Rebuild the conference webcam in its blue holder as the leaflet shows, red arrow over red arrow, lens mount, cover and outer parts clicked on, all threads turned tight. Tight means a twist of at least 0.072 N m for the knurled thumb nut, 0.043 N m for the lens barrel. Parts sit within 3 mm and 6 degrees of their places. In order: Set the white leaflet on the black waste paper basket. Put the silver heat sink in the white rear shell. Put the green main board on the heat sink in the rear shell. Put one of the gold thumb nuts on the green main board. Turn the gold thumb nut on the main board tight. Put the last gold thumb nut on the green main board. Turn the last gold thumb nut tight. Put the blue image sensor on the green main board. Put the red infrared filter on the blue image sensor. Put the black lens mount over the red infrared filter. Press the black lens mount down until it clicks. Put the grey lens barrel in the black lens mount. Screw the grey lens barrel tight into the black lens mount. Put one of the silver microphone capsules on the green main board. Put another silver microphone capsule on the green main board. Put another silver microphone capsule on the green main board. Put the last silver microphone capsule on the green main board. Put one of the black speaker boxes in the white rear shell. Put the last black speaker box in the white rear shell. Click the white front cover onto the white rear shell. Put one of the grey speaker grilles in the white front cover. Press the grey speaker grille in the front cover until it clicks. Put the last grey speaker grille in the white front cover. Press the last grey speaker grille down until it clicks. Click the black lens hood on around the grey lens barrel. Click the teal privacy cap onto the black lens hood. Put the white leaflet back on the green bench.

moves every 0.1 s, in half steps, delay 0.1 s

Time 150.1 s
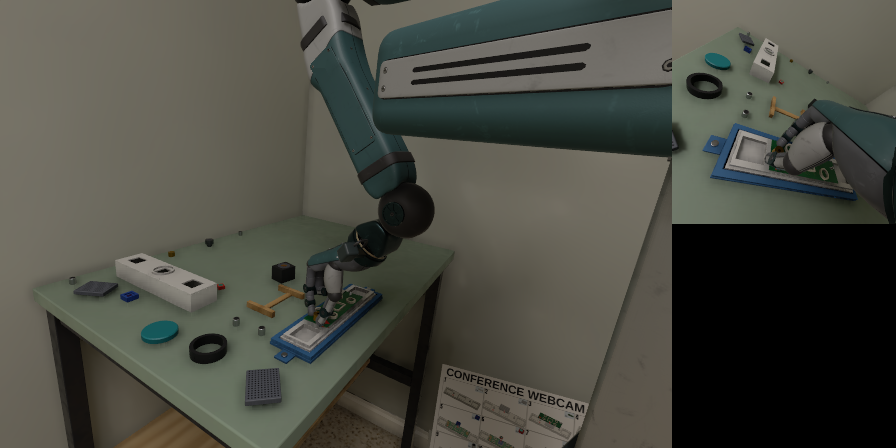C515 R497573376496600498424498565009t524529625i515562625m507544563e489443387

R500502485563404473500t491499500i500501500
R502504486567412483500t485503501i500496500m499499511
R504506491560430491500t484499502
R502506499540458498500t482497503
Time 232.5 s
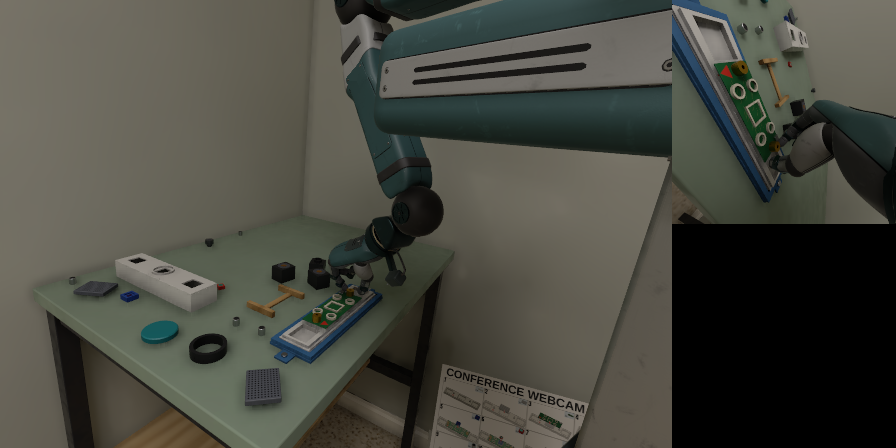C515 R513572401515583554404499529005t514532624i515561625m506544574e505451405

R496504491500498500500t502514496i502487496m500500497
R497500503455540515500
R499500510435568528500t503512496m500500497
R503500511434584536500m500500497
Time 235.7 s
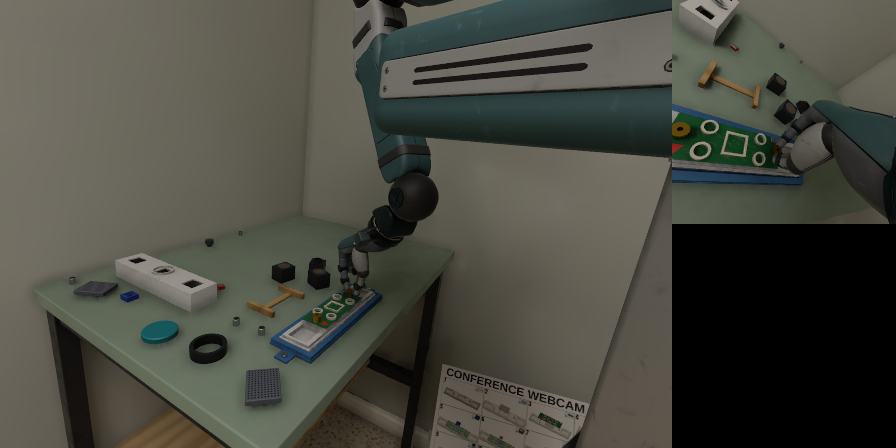C515 R513572401494600499456499590001t510535624i516557625m507544566e512439408

R513504497486578560500t502503499i500497499m500500501
R509504498494554546500t500498500i500500499
R502502501499504504500t500496500i500501499
R493500504504456462500t500495500i500502499
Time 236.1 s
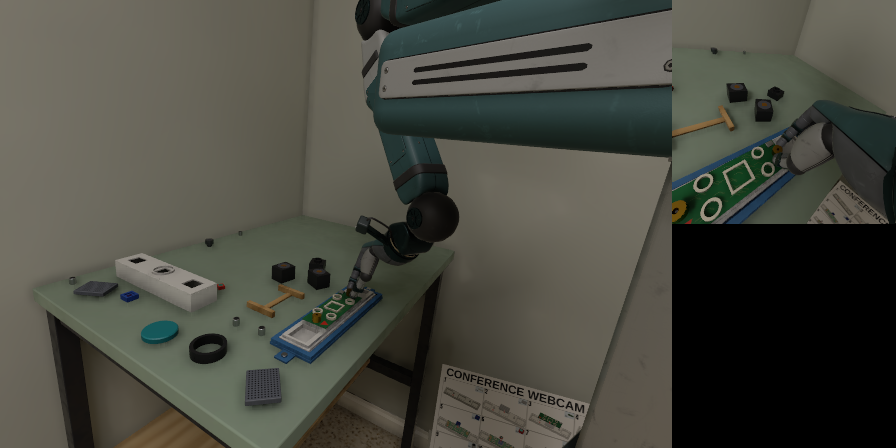C515 R513573400459591501501500600002t510535623i516560625m507544567e516450411

R489500503513426441500
R488500499523410438500i500501500
R489498495532404442500t500498500m500500501
R490500489542404449500
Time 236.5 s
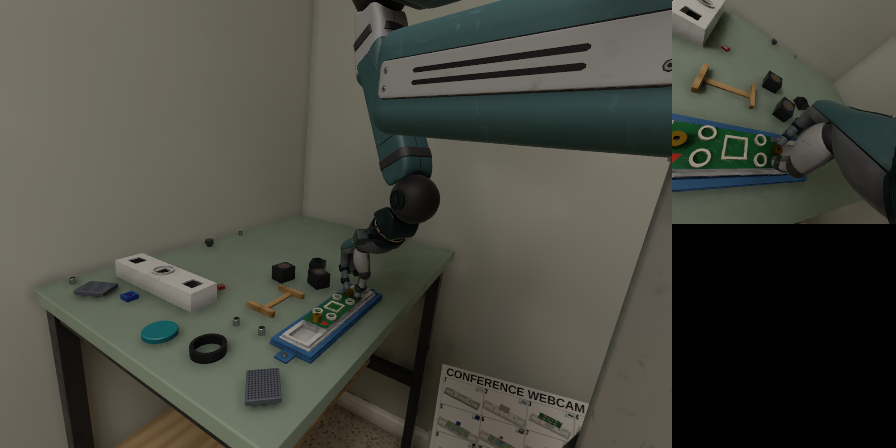C515 R513573401500600502446499584007t510531623i516561625m507544567e513440409

R493504486554408454500t501500500
R496506482562414461500t504504501i500497501m499500507
R497506481559432472500
R497506481546456483500i500496500
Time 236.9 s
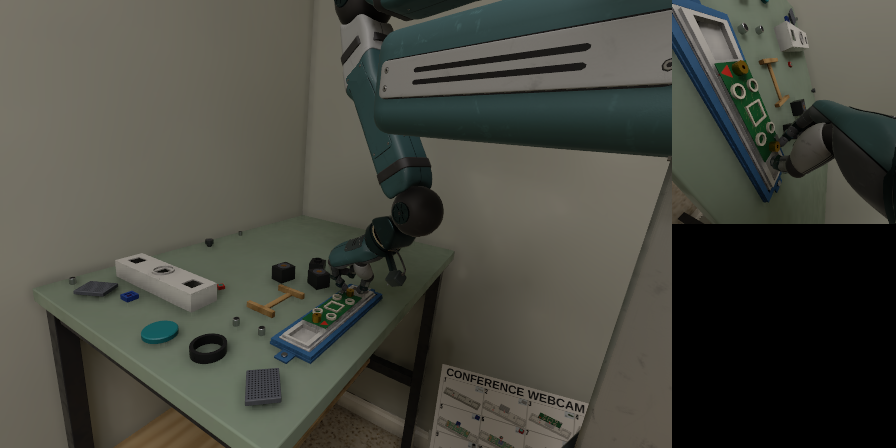C515 R513572401516583553404499529005t513532624i515561626m506543573e506451405

R496504491500496500500t502501500i501497499
R496500499455538515500t501505499i501493498m500500499
R498500508435568528500t502510497i502488496m500500497
R502502509434584538500t502513496i502487496
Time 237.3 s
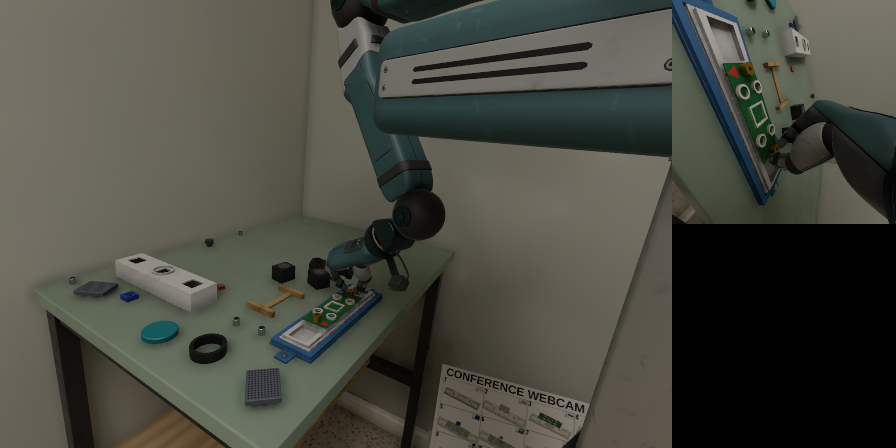C515 R512572401516590541409498540003t514533624i516559625m506544574e506448405

R508502508443594545500t503514496m500500497
R511504507453598552500t505514496m500500497
R514506504466598559500t507513496m500500497
R516506500475594564500t507511497i501490497m500500497
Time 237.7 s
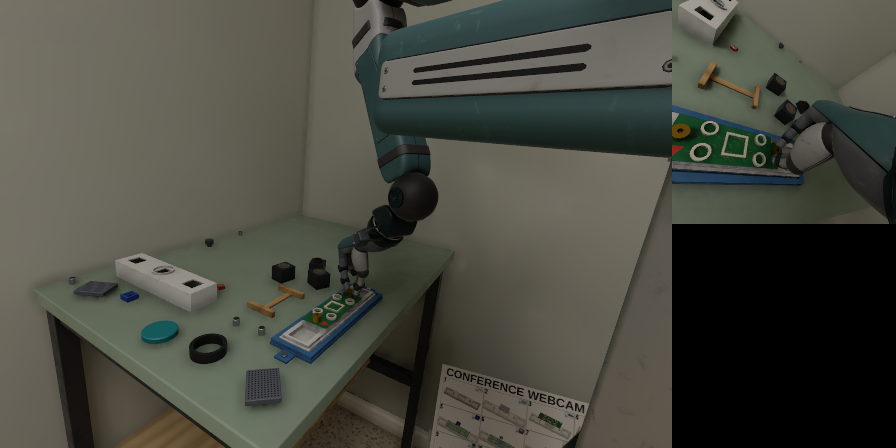C515 R513572401487599497464498593001t511534624i516558625m506544570e514441409

R513506497487576559500t507509497i501491497m500500497
R511506497495556548500t506508498m500500497
R506504500498532531500t506506498i501492497m500500497
Rt505506499m500500497
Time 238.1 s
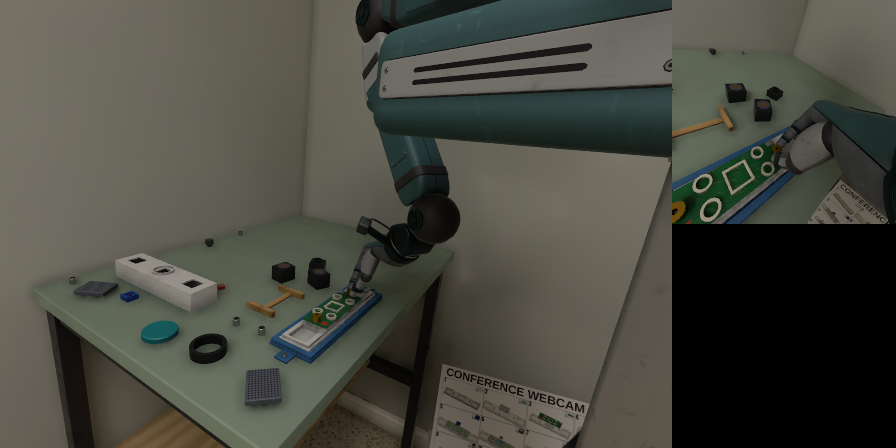C515 R514573400456590502504500600001t513535624i516559626m506544567e517451412

Rt504507498i501491497m500500497
Rt505511497i502489496m500501498
R498502501501498496500t503509497i501491497
R493500502502474476500t501503499i500497499m500500501
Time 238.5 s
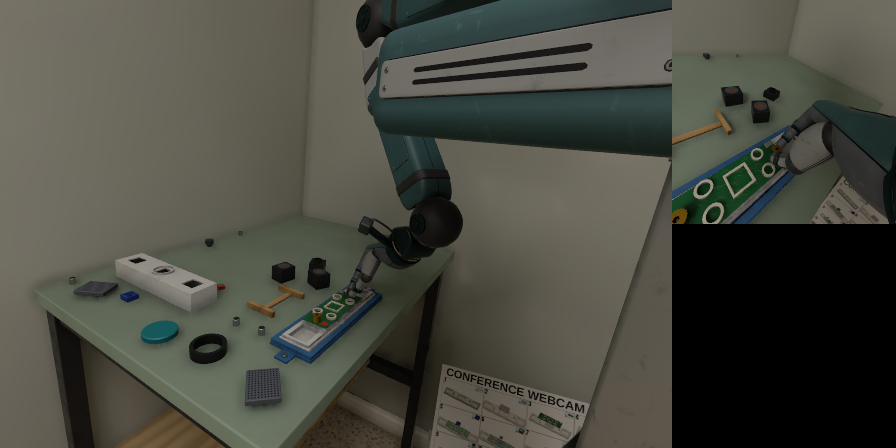C515 R514573400454589503506500600002t514534624i516558625m506545563e517453412

R489498503505446452500t500499500i500501500
R487498503512424439500t499496500i499503500
R486498498521410437500t500496500i500504500
R487498494532404442500i500503500
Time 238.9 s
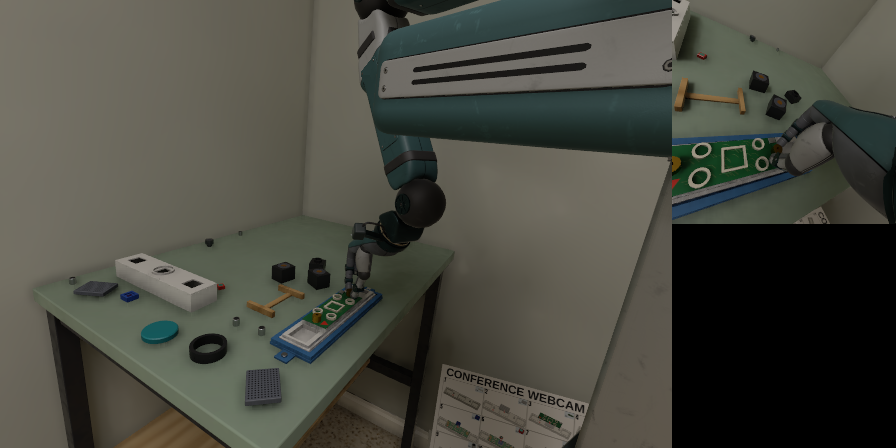C515 R513573401495600499454499589007t514531624i515561625m506544565e513440409

R490500491542404449500t500499500
R493504488554408454500
R496506484562414461500t501504501i500496500m500499510
R497508481559432472500
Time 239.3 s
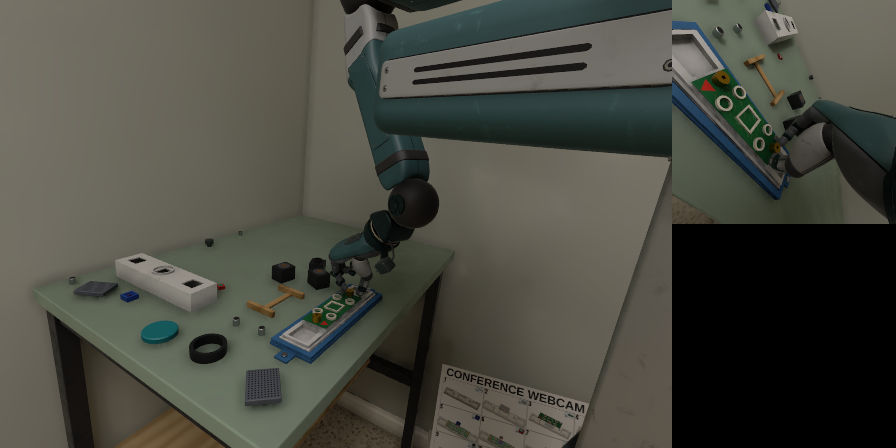C515 R513573401517589542408499539008t514531624i515562626m506544566e507447405

R497508481546456483500t501504500i501496500
R497504489500496500500t501503499i501496499
R496500499455538515500t501507498i501492498m500500498
R499500504435568528500t501511497i502488496m500500497
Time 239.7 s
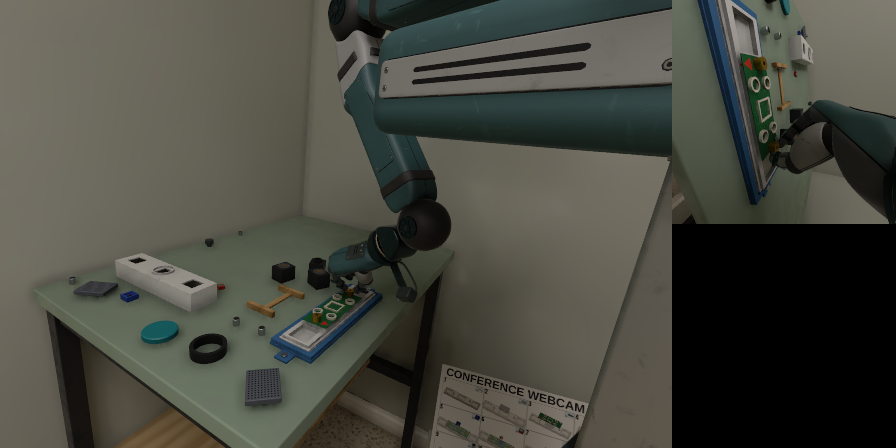C515 R512572401515583554404498529003t515534624i516559626m506543574e505453404

R501500504434584536500t502513496i503486495m500500497
R505500503443592545500i502487495m500500497
R508500502453598552500t503500501i500501501m500500502
R510502501466598559500t506499501i500502501
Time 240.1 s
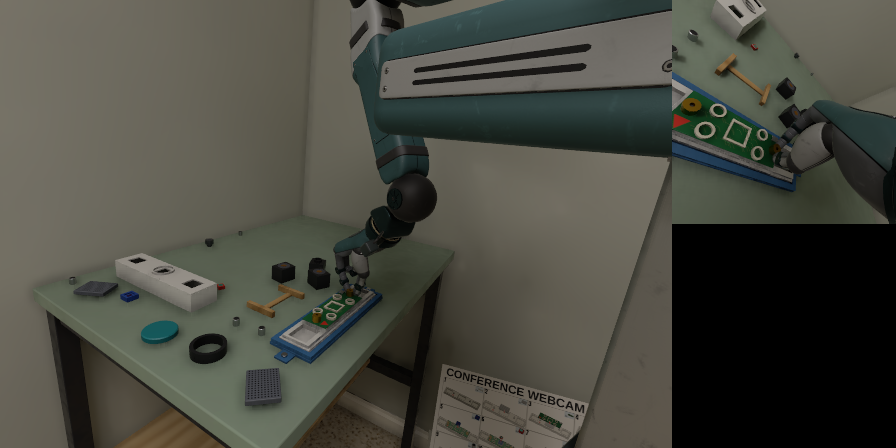C515 R513573401499600501448498585000t509536623i516558625m506544571e513440408

R513502499475594564500t508493501i499507500m500500502
R513504499486578560500t507493500i499507499m500500502
R509504498495552544500t505494500
R502502501501504502500t503494500i500502500
